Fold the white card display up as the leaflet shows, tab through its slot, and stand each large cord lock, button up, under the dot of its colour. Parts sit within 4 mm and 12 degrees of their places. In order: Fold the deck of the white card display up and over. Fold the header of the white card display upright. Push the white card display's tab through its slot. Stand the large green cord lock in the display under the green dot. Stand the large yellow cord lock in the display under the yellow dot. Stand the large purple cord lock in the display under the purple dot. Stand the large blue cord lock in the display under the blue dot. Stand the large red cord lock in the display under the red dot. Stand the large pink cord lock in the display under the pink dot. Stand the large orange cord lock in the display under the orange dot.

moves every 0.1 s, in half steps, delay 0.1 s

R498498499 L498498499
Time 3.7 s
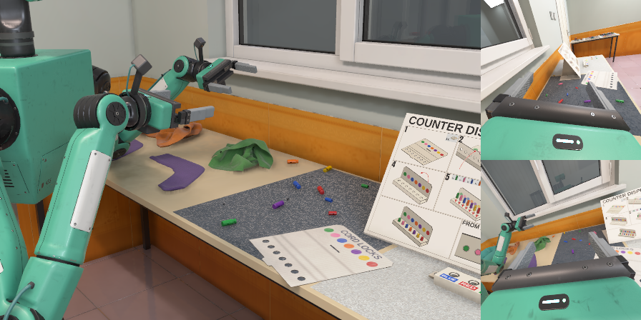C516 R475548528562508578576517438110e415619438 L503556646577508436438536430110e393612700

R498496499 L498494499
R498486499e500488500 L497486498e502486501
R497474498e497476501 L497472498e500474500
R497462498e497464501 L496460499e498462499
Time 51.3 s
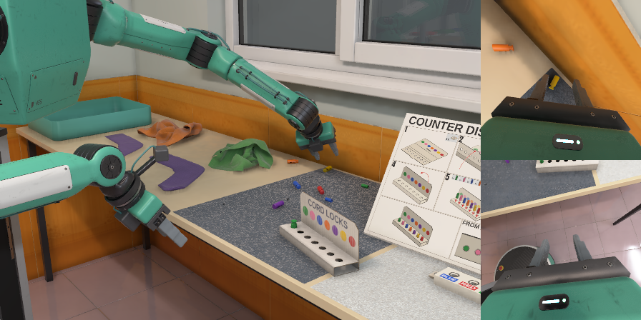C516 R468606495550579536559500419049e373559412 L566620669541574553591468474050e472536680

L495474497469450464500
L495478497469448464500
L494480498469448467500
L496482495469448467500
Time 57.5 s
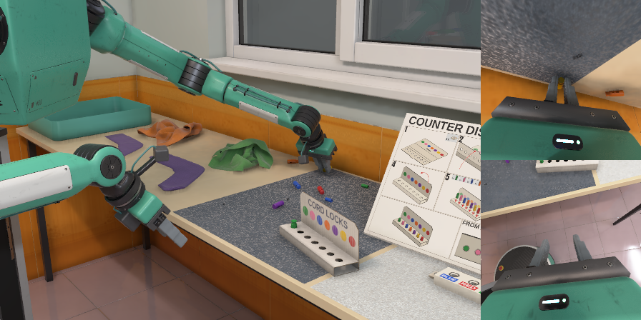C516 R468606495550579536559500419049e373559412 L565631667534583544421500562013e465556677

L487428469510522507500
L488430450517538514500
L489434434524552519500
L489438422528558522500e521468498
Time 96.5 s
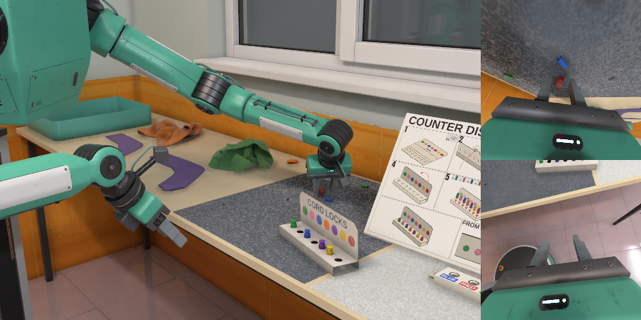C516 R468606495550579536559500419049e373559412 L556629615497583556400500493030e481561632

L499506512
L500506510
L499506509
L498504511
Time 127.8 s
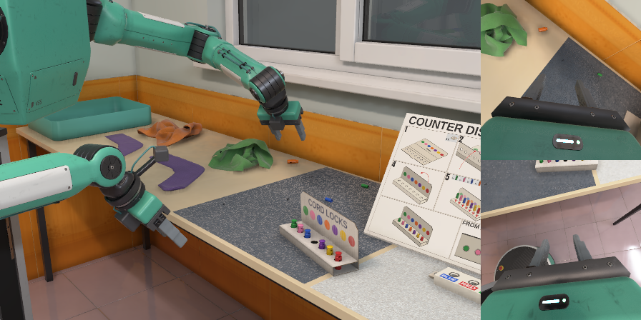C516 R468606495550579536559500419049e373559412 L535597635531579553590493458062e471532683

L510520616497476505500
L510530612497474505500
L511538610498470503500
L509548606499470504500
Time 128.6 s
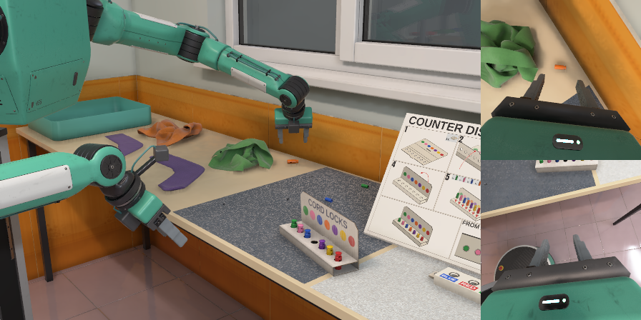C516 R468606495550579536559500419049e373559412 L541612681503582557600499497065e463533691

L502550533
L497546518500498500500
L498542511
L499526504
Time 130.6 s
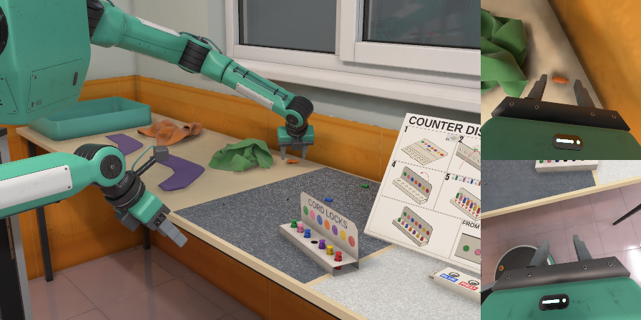C516 R468606495550579536559500419049e373559412 L542628691498582557600500504056e465540687

L497508505
L497508505
L498508503
L499508502
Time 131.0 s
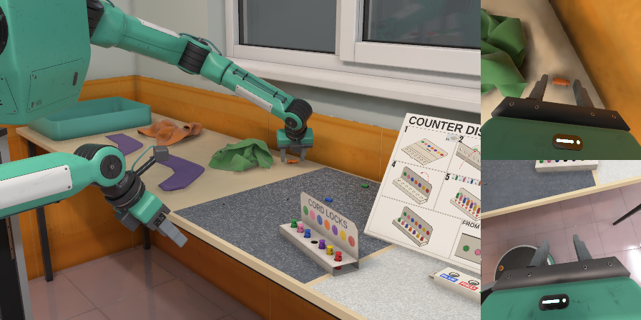C516 R468606495550579536559500419049e373559412 L541631692498582557600500503053e465541687

L499508502
L499508502
L499506502
L498498499
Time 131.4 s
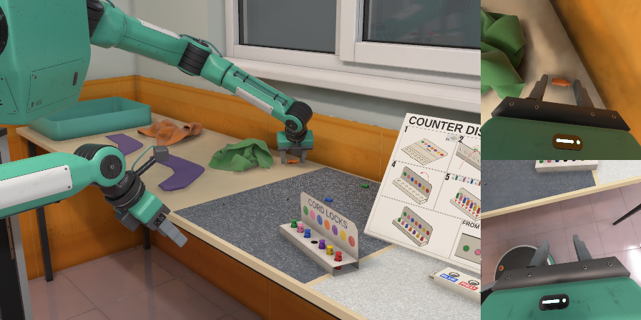C516 R468606495550579536559500419049e373559412 L541632692498582557600500504053e465542686

hold
hold
hold
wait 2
L497498501501500498479
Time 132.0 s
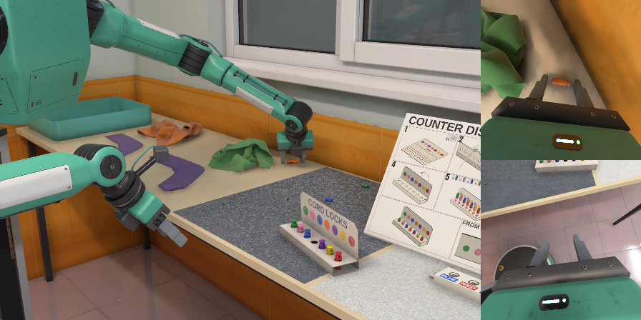C516 R468606495550579536559500419049e373559412 L541632692498582557600500503053e465542686

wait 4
L498498499500500500496
hold
hold
L499470494
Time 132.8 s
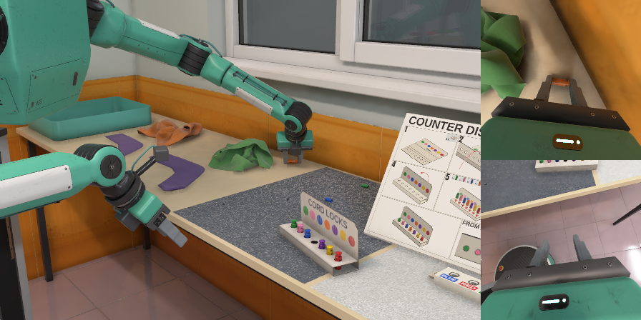C516 R468606495550579536559500419049e373559412 L541632692498582558600500504036e465542686

L497446486
L491436467500494500500
L483448444500488500500
L475468417498482499500
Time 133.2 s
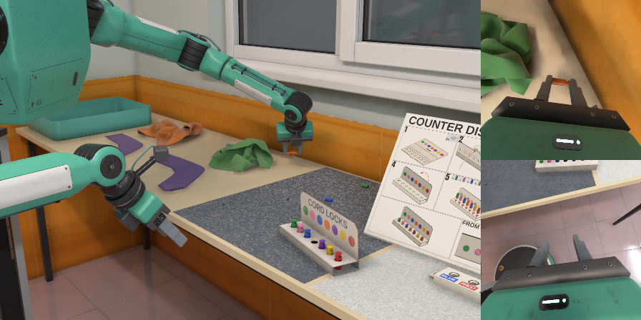C516 R468606495550579536559500419049e373559412 L540623688497582558600500506036e464539688

L468484395497478501500
L464492387499478502500
L464492387499480502500e529516462
L462492386500480500500e528516459
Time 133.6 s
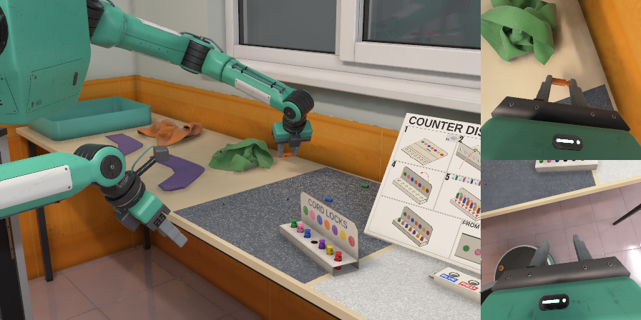C516 R468606495550579536559500419049e373559412 L534619666489582556598500520036e467541685

L462492389500480500500e528520456
L463496392500478500500
L467504404499478502500
L474526439500484500500
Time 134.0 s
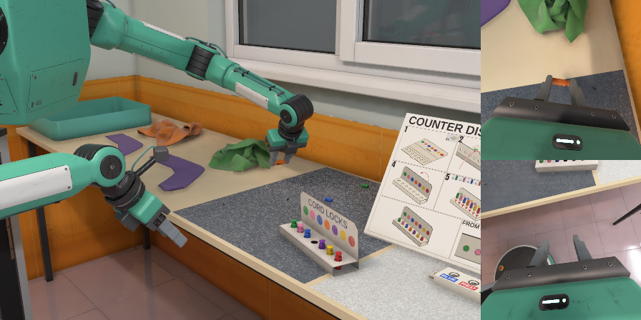C516 R468606495550579536559500419049e373559412 L526619644481582554594499535036e472545676

L484548477500490500500
L492556502
L495548507
L497534505
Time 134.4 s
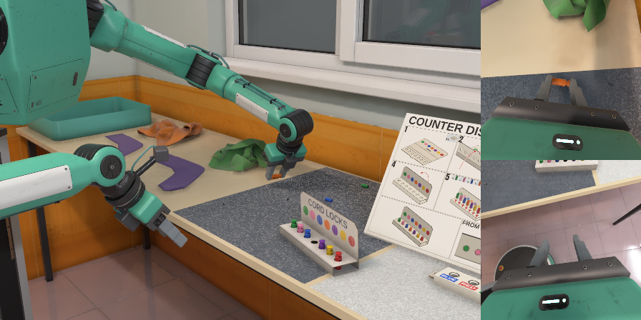C516 R468606495550579536559500419049e373559412 L523628639477582552591500541036e473550670

L499520502
L498510499
L497502501500500500514
hold
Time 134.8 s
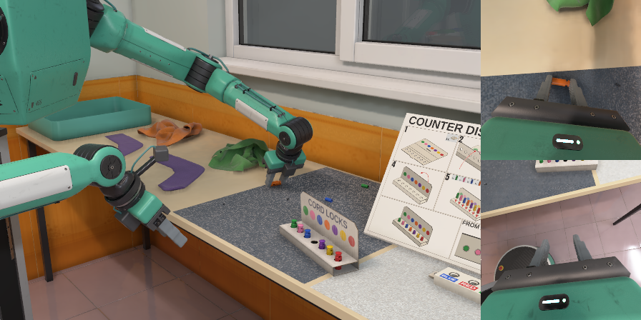C516 R468606495550579536559500419049e373559412 L523632639477582552591500540037e472553669

hold
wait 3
L500494500
L500476500500502500500
L499460502496508499500
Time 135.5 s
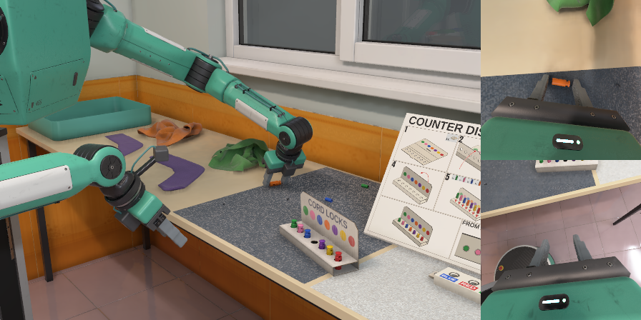C516 R468606495550579536559500419049e373559412 L523632639477582552591500540050e472553669

L499468502483522496500
L500486500473536493500
L500498500464546492500e466472559
L501502498461552493500
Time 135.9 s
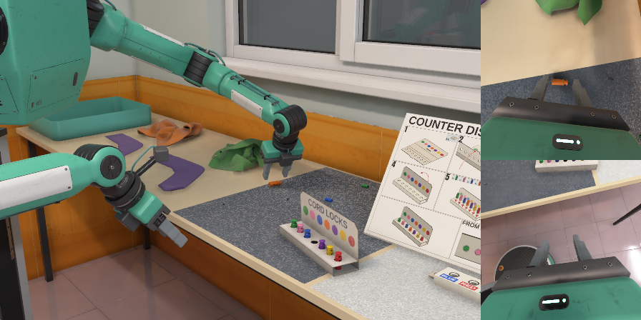C516 R468606495550579536559500419049e373559412 L523626639486588546596501527050e469549677

L499502497461554497500
L496504495460554502500
L498502496459552503500
L498502496459552506500
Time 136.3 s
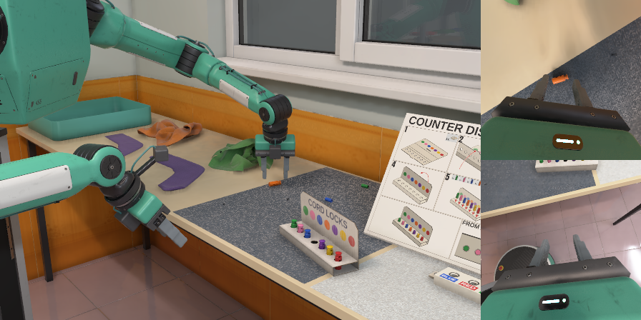C516 R468606495550579536559500419049e373559412 L523627638501598522599502489050e461543689

L496500495462552513500
L496496495463554518500
L495496497464554521500
L497496501465552522500
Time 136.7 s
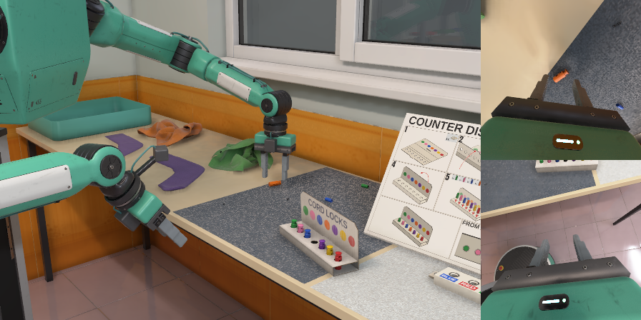C516 R468606495550579536559500419049e373559412 L523627637495600494588502453050e457541694

L508498506470552526500
L524496514472554529500
L535496517475552529500
L535498517478546528500
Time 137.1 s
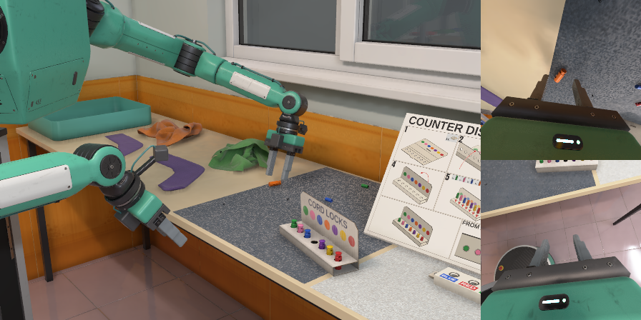C516 R468606495550579536559500419049e373559412 L525627639471593478565502424050e462544687

L527498514484536523500
L518496510491526516500
L507496507497514508500
hold
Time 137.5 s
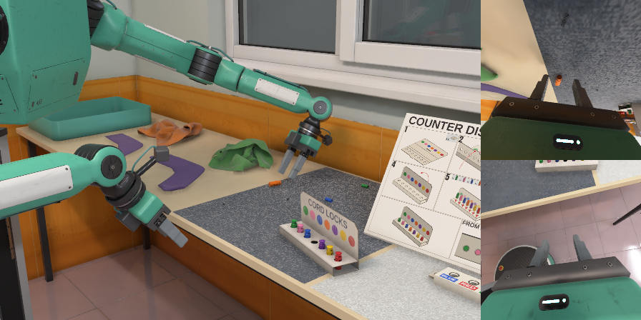C516 R468606495550579536559500419049e373559412 L532627642450583477542500409050e474547671

hold
hold
hold
L497498501500500500494
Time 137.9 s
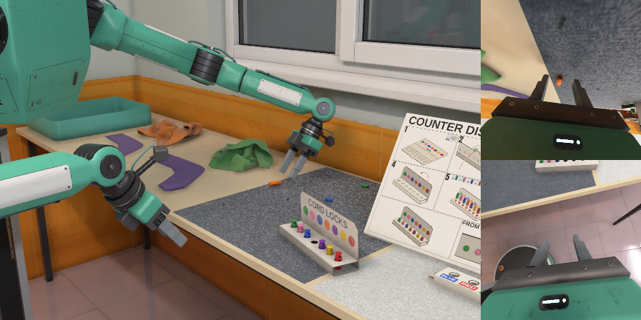C516 R468606495550579536559500419049e372559412 L532627642448583478540500409050e475547669

L494500498
L491504499
L489506498501500498493
L490506500
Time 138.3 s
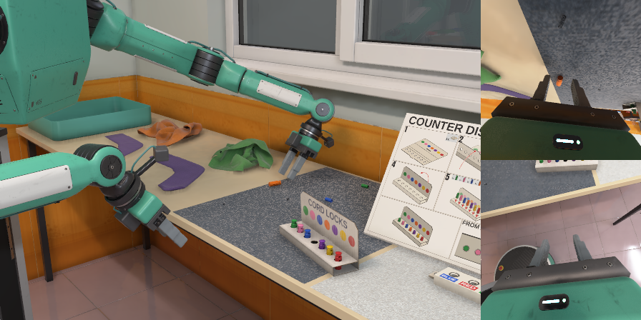C516 R468606495550579536559500419049e372559412 L531628642448583478540500408036e475548670

L488506499498498499494
L489506498
L489506498500500500500
L489506498
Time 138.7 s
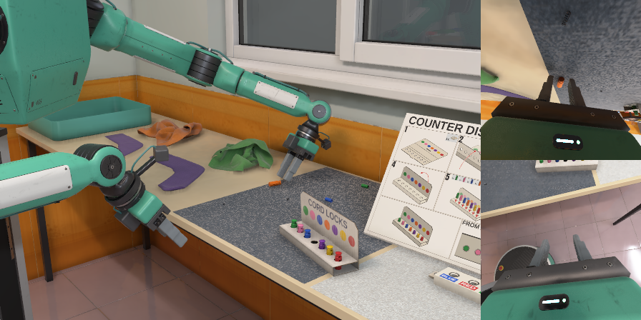C516 R468606495550579536559500419049e373559412 L529629642449583477541500409031e473549672

L489506498
L491504496
L492502494500500500497
L489502495
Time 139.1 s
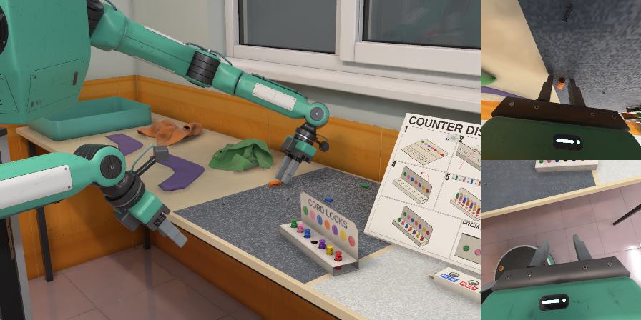C516 R468606495550579536559500419049e373559412 L528631641449583477541500409031e472549672

L489502495
L491502496
L491504496
L491504496
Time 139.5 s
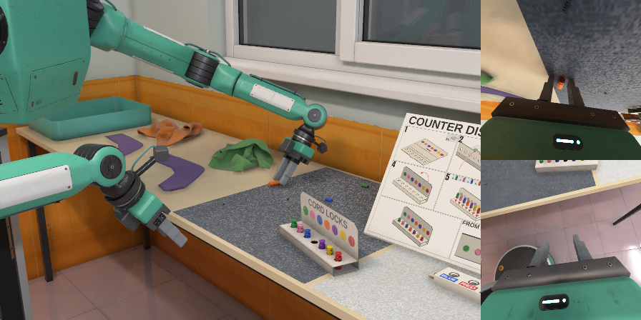C516 R468606495550579536559500419049e373559412 L526632640449583477541500409028e471550673

L489502495
L499498502
L502498501500500500500
L502498501
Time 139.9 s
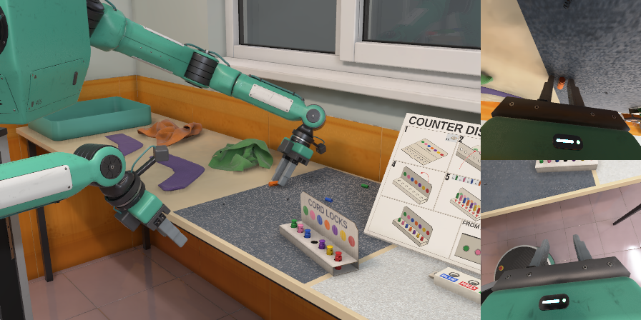C516 R468606495550579536559500419049e373559412 L526632640449583477541500409028e471550674

hold
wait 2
L497498501500500500482
hold
hold
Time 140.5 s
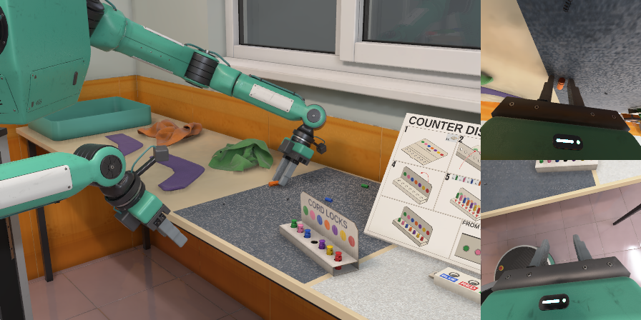C516 R468606495550579536559500419049e373559412 L526632640449583477541500409022e471550674

hold
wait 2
L503470502
L507444500501500498500
L510426490503500492500
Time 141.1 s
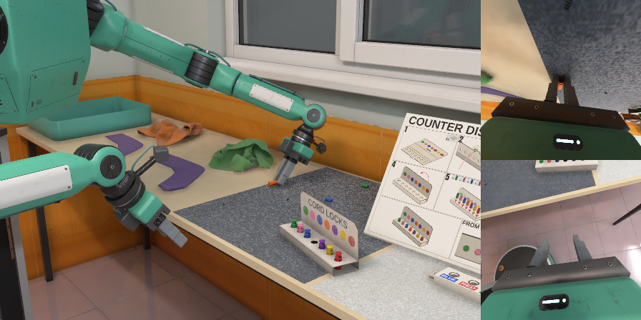C516 R468606495550579536559500419049e373559412 L526631640449583477541500409013e471549674

L505426472506500485500
L506426446511500474500
L506430424517500465500
L505434409517500461500e504470512
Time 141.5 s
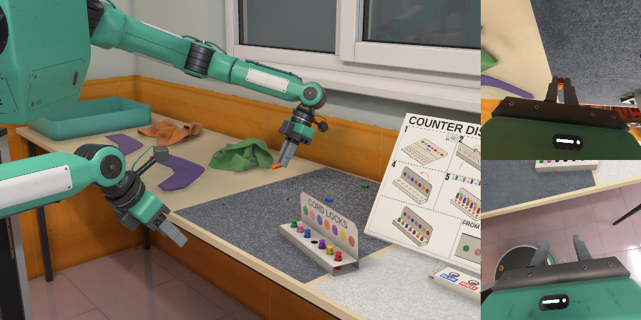C516 R468606495550579536559500419049e373559412 L528616634458589481541500409013e469543681

L505438404517500461500
L503446400516500463500
L504456396515500464500
L505466391515500464500
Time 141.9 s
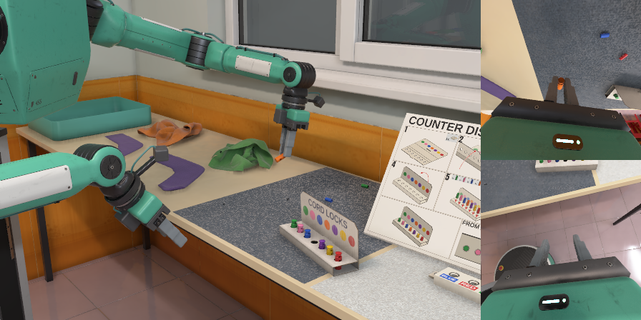C516 R468606495550579536559500419049e373559412 L529604615485599493541500409013e470538682

L504474389515500464500
L504478389515500464500
L502482387515500464500
L502490387517500465500
